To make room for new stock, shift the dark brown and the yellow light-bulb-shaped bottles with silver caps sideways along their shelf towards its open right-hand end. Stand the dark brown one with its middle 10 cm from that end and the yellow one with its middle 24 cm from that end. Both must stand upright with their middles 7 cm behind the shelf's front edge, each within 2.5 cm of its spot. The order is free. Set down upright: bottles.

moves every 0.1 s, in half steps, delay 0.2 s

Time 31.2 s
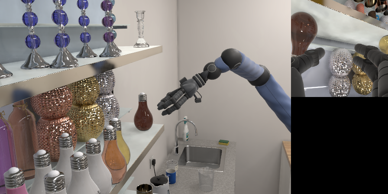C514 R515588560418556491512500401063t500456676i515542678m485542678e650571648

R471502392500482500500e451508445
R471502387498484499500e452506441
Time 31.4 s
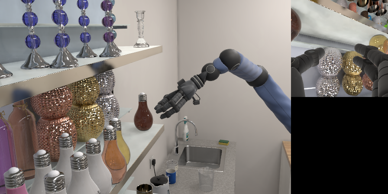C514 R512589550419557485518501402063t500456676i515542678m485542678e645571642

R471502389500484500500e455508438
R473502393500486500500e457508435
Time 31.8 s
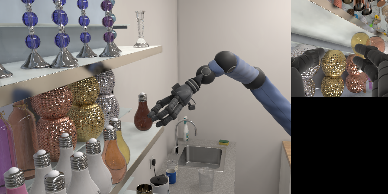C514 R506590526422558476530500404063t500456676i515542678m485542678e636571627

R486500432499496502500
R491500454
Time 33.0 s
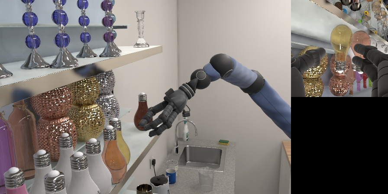C514 R498590507423558472534500406058t500459677i515539678m485539678e629573610

R434498464t500500501i500499500m500500501
R438498468t500498501i500502501m500501501
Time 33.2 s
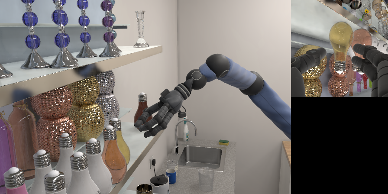C514 R492590503424558472534500406055t500461676i515538678m485538678e626574604

R446498474i500503501
R458498482
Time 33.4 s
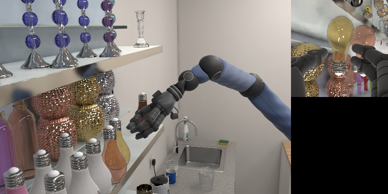C514 R485591500424558472535500406052t500462676i515536678m485537678e623576596

R469500485
R479498491
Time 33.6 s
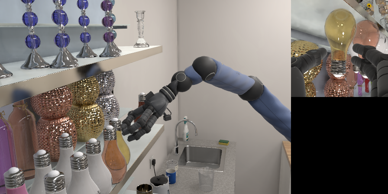C514 R479591497424558472535500406055t500460677i515538678m485538678e621577591

R488498493
hold
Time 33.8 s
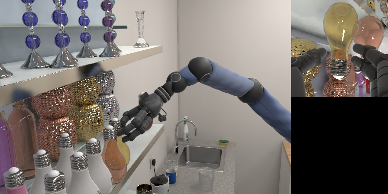C514 R476591496424558472535500406055t500460677i515538678m485538678e620579587

hold
hold
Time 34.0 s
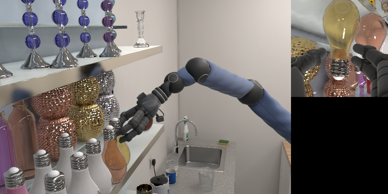C514 R474591496424558472535500406055t500460677i515538678m485538678e619579587

hold
hold
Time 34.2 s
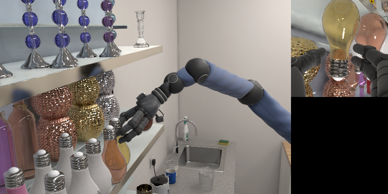C514 R474591496423558472534500406055t500460677i515538678m485538678e620579587

R503498500
hold
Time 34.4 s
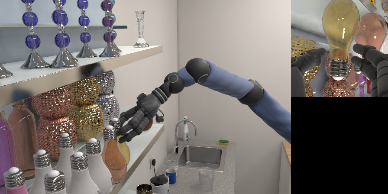C514 R475591496423558472534500406055t500460677i515538678m485538678e620579587

hold
hold
Rt500505500i500495500m500495500
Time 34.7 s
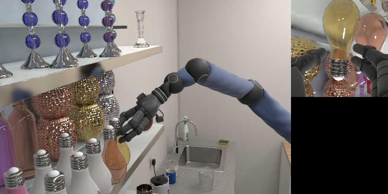C514 R474591496423558472534500406055t500460677i515538678m485538678e619579587

hold
Rt500505500i500495500m500495500
Rt500506500i500495500m500495500
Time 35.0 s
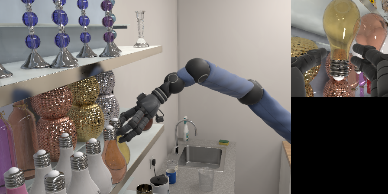C514 R475591496423558472534500406049t500463677i515535678m485535678e619579587

Rt500506500i500495500m500495500
Rt500506500i500495500m500495500
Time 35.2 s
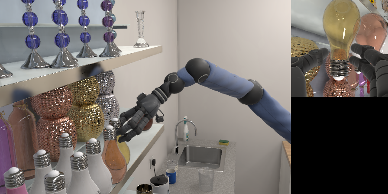C514 R474591496423558472534500406044t500466677i515533678m485532678e619579587

Rt500502500i500499500m500495500
Rt500502499i500498499m500499499
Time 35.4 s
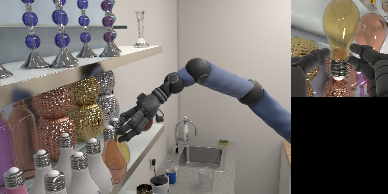C514 R475591496423558472534500406039t500469677i515531679m485529678e620579587

Rt500506498i500495499m500496499
Rt500511497i500491498m500493498
Rt500513496i500490497m500491497
hold
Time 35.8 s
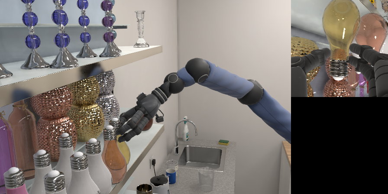C514 R474591496423558472534500406037t500470677i515530678m485529678e619579587

R504492498i500490497
R504482498m500491498
R508472509
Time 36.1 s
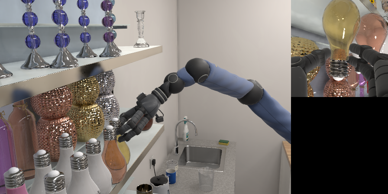C514 R474591496423558472534500406036t500470676i515530678m485528678e620579587

R511468527500502500500
R517472555500504500500
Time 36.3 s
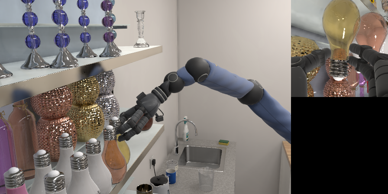C514 R474589496423558472535500406036t500470676i515530678m485528678e620578586

R524484581500506500500
R528492599500510500500e520486580
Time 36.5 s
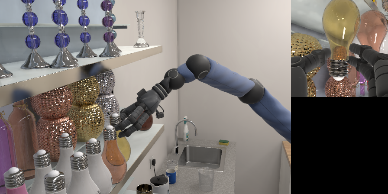C514 R475586500423558473534500406036t500470676i515530678m485528678e622577590

R528496605500512500500e522486577
R531496602501514498500e522490574
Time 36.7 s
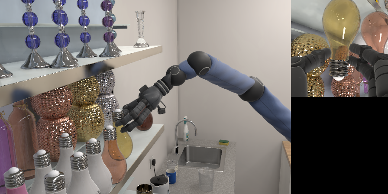C514 R478585509422558475531500405036t500470676i515530678m485528678e624575599

R529496601501516498500e522494572
R529496598501516498500e523494567
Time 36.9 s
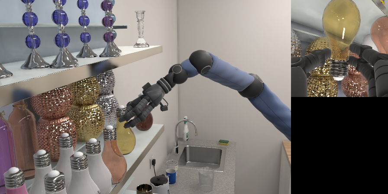C514 R480585521421557478527500404036t500470676i515530678m485528678e627573608

R526498598501514498500e523498564
R526500595500514500500e523502564
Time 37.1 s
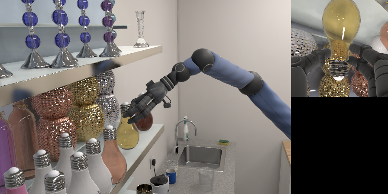C514 R483585532420557483521500402036t500470676i515530678m485528678e630572616

R521504594500512500500e522506562
R516508582500508497500e516508557
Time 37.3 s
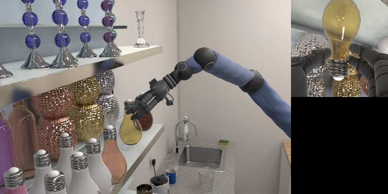C514 R486585543419558487516501401036t500470676i515530678m485528678e633572624

R508512563501504498500e506512546
R503516541e502514535
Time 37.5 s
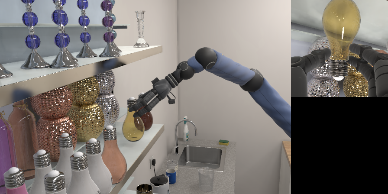C514 R488586554419557490512500401036t500470676i515530678m485528678e636572630

R500514523
R499506507
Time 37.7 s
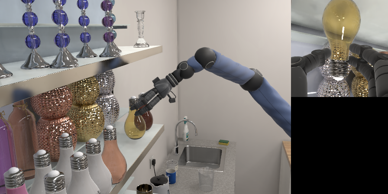C514 R488588561419558491511500401036t500470676i515530678m485528678e637574635

R501500498
hold
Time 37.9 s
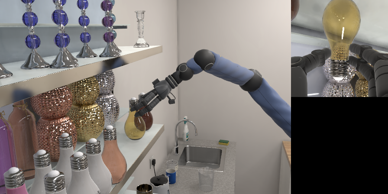C514 R487589563419558491511501401036t500470676i515530678m485528678e637574636

hold
hold
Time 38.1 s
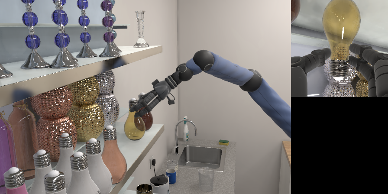C514 R487589563419558492511501401036t500470676i515530678m485528678e637574636

hold
hold
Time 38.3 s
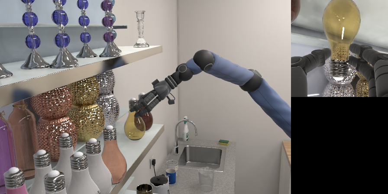C514 R487589563419558492511501401036t500470676i515530678m485528678e637574636

hold
hold
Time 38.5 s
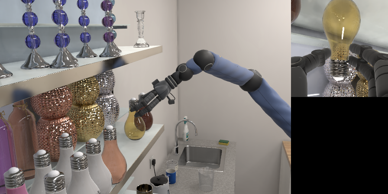C514 R487589563419558492511501401036t500470676i515530678m485528678e637574636

R502500494
R502504494
R504506495
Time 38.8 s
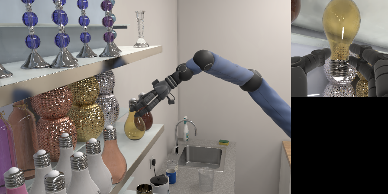C514 R487590563419558492511501401036t500470676i515530678m485528678e637574636

R504506495
R504504495
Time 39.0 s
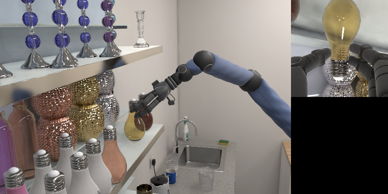C514 R487591563419558492511501401036t500470676i515530678m485528678e637575637

R502496494
hold
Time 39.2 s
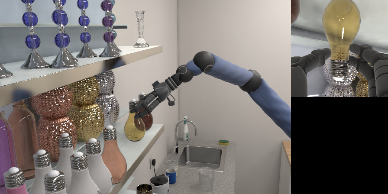C514 R488591563419558492511501401036t500470676i515530678m485528678e637575637

hold
hold
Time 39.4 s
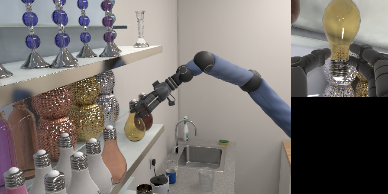C514 R487591563419558492511501401036t500470676i515530678m485528678e636575636

hold
hold
